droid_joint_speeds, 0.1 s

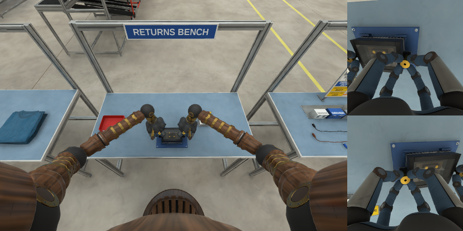R joints 48 39 -97 92 45 -79 4, 592 -79 84, 1 17 -99, 72 68 12, 20, tips 0 -19 177, 20 0 177, 0 21 179, -21 0 178. L joints 51 40 -99 93 46 -79 1, 592 101 85, 0 -17 -99, -70 70 -12, 21, tips 0 20 178, 20 1 178, 1 -20 178, -20 0 177. Torso joints 652. Base. Camera 109 0 1024, 56 0 -83, -1 -100 0

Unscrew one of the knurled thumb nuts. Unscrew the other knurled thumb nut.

[-0.09, 0.37, -0.33, 0.01, 0.30, 0.32, -1.78, 0.97, 0.000, 0.000, 0.000, 0.000, 0.000, 0.000, 0.000, 0.000, 0.000, 0.000, 0.000, 0.000, 0.07, -0.48, 0.44, 0.02, -0.42, -0.36, 1.71, 0.97, 0.000, 0.000, 0.000, 0.000, 0.000, 0.000, 0.000, 0.000, 0.000, 0.000, 0.000, 0.000, 0.000, 0.000, 0.000, 0.00]
